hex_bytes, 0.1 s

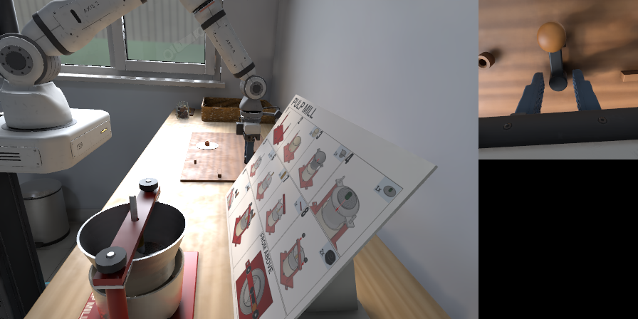R 47 312 844, 0 100 1, 9 1 -100, 35. Base. Camera 1202, 2 36 93, 100 -6 0

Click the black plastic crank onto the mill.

7FF7FF80E800800800AED800800800
